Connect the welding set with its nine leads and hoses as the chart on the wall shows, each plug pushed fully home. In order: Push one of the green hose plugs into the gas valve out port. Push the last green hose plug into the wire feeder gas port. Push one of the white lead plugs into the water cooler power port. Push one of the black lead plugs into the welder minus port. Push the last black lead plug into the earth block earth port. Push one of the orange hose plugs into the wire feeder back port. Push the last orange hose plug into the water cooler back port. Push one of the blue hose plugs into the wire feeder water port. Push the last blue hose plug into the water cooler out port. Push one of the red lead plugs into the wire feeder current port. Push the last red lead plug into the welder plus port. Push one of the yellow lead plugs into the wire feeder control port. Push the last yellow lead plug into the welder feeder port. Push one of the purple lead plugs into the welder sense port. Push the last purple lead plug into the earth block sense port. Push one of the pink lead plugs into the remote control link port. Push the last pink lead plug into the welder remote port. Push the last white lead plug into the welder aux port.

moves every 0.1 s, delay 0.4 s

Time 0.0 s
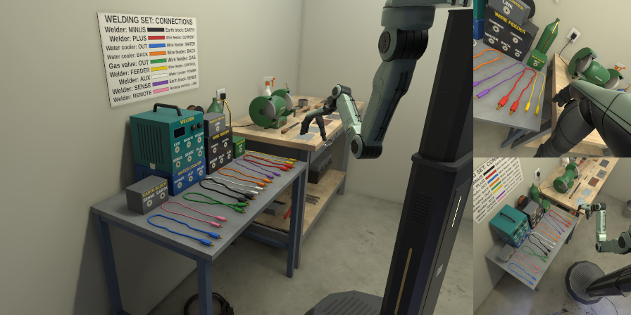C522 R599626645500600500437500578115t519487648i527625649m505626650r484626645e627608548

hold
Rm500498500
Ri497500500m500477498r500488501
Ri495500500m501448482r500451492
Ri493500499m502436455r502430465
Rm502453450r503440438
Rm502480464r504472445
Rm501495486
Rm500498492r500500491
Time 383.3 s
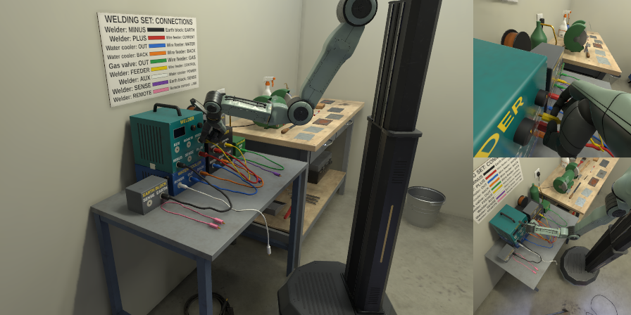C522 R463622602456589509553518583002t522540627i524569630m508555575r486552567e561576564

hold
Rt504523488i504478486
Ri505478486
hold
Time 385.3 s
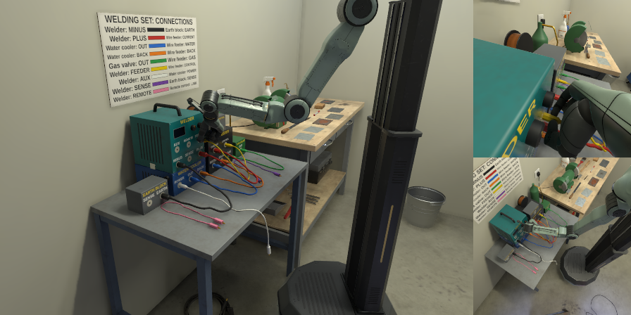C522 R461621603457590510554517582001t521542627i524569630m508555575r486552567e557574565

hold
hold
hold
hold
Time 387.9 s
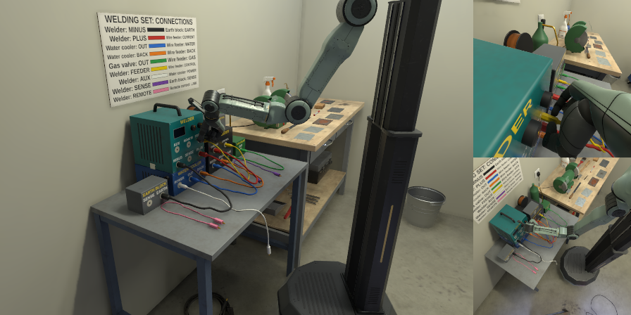C522 R462621603456589509553517583011t522535628i524576630m508554577r486551569e559575565

R506490496m500500504
R509482493m500500502
R513479492500497500500r500500501
R517480491500493500500
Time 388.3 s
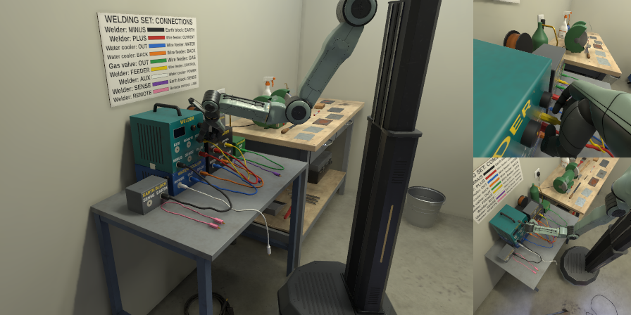C522 R462621603456589509553517583014t522533629i523580630m508553587r487549577e560575565

R521488494501487500500
R525497499501480499500
R529506504502475499500
R531512508502472500500
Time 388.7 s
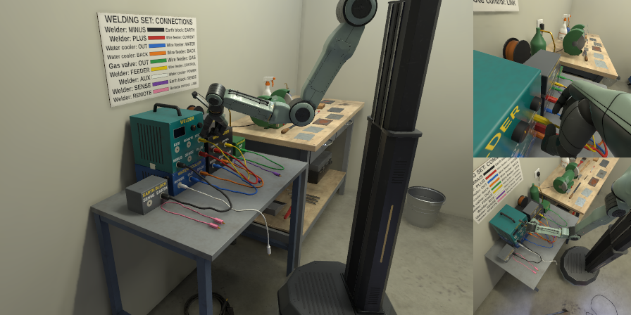C522 R468612599456589507549517586013t522534629i523580630m508552589r487549579e565578564

R531515510502470501500
R531516510502470501500
R528515510501472501500
R524514510501475502500
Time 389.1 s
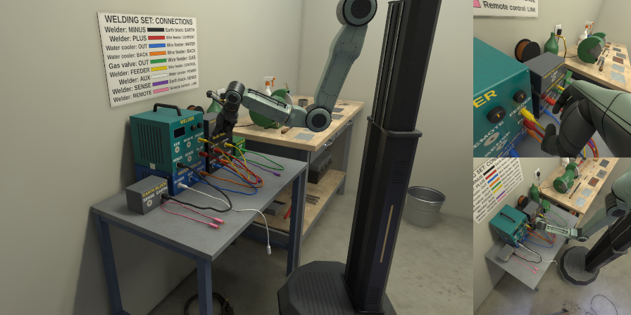C522 R480614599457590493516515598013t522534629i523580630m508552589r487549579e586584564

R521512510502477502500
R519512510502478501500
R518511511501478501500
R517510511501479501500
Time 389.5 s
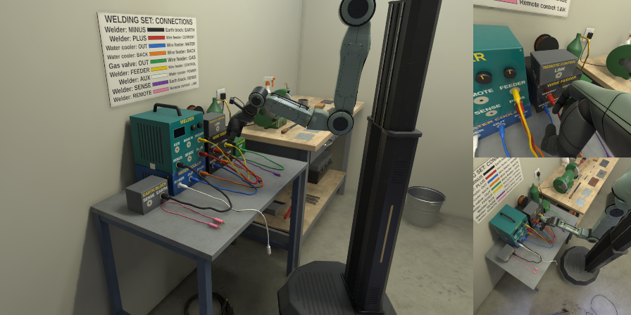C522 R492620603462590477473513595013t522534629i523580630m508552589r487549579e606586562

R517510511501479501500
R516510511501479501500
R516510511501478501500
R517511511501477501500
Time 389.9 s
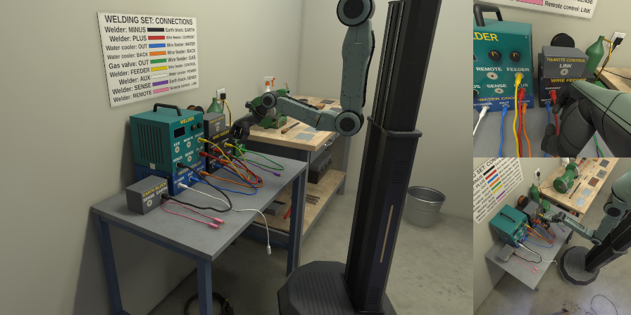C522 R501625607470590468443510581013t522534629i523580630m508552589r487549579e611586558

R518511512501476502500
R519512513501475502500
R521513514501473501500
R522513514500471501500
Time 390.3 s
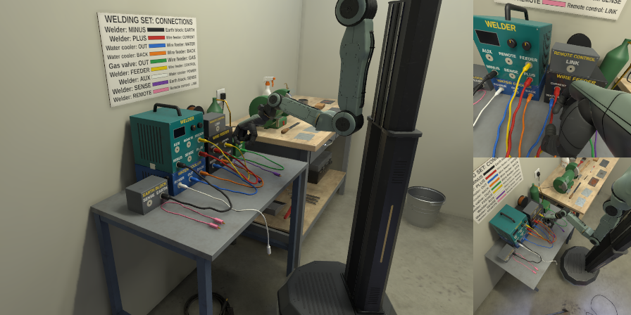C522 R509630611481590460419508557013t522534629i523580630m508552589r487549579e608586559

R522514514500470501500
R525515513500469501500
R528515511500469501500
R533517507500470501500
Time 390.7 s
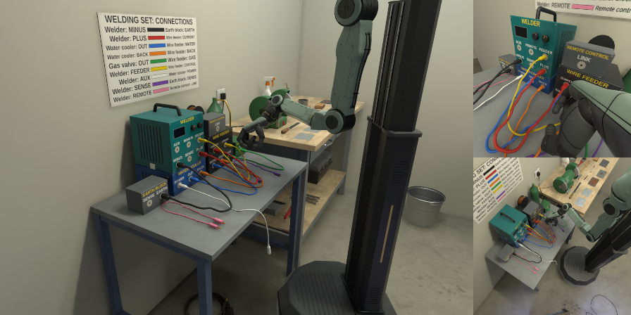C522 R519635616495590456402505520013t522534629i523580630m508552589r487549579e601586568

R538519503500470500500
R538523500499472500500
R535527498499476500500
R527529498500483499500
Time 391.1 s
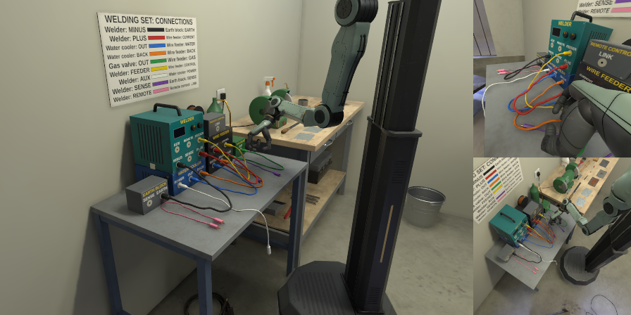C522 R532642621512590458403501475013t522534629i523580630m508552589r487549579e595584581

R517529499501489499500
R509524499501494499500
R503517499
R500509500
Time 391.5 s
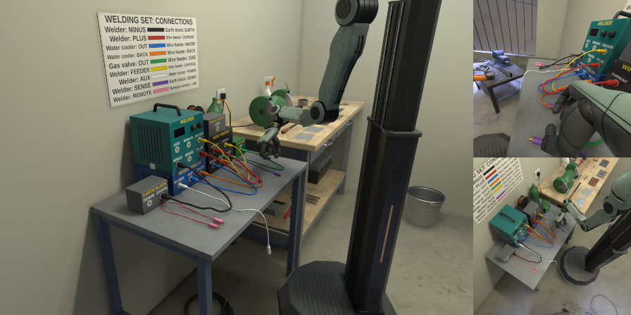C522 R548654620524590463418499443013t522534629i523580630m508552589r487549579e593582588

R500503500
hold
hold
hold
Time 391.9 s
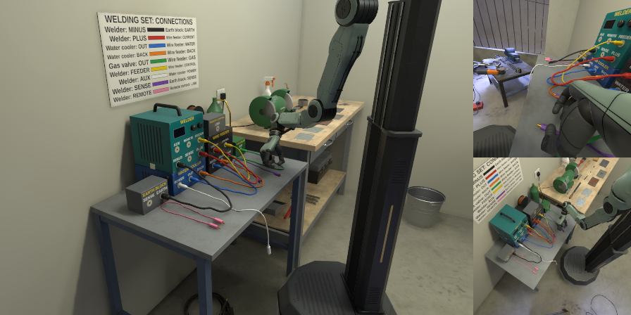C522 R550662620527590465421500439013t522534629i523580630m508552589r487549579e591581590

R500504500t500499500
R500509500500499500500
R499514501
R499517501
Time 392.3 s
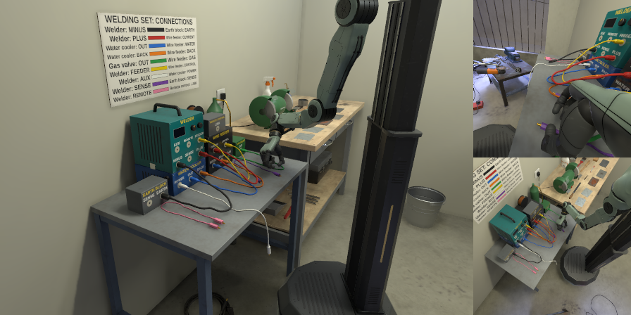C522 R550662620527590465421500439013t522534629i523580630m508552589r487549579e591581590

R499517501
R500514500
R500509500
R500506500
